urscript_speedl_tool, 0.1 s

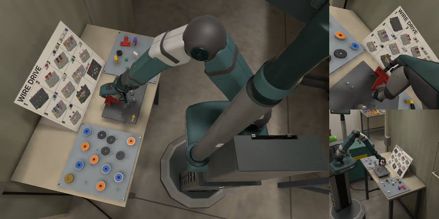R -197 861 420, 2 100 8, -98 1 20, 43, tips 16 7 124, 15 85 125, 6 44 65. Base. Camera 1827, 4 92 39, 100 -5 0

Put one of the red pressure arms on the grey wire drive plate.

speedl(in_tool([0.002, 0.000, 0.029, 0.00, 0.00, 0.00]), a=5)
rq_move(180)
set_thumb([0.000, 0.000, 0.000])
set_index([0.000, 0.000, 0.000])
set_middle([0.000, 0.000, 0.000])
set_base([0.000, 0.000, 0.00])
